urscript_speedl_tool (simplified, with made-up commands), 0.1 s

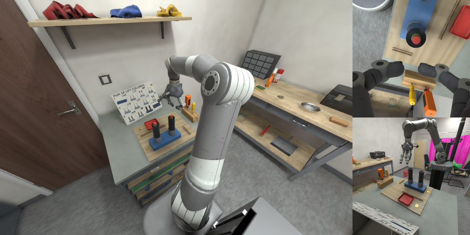R -10 492 641, 0 100 0, -75 0 66, 22, tips 0 -24 158, 30 124 157, 0 21 160, -30 124 157. Camera 1658, 0 68 74, 100 0 0

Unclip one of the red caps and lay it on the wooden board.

speedl(in_tool([0.025, 0.015, 0.024, 0.01, 0.01, 0.40]), a=5)
rq_move(218)
set_thumb([0.000, 0.000, 0.000])
set_index([0.000, 0.000, 0.000])
set_middle([0.000, 0.000, 0.000])
set_ring([0.000, 0.000, 0.000])
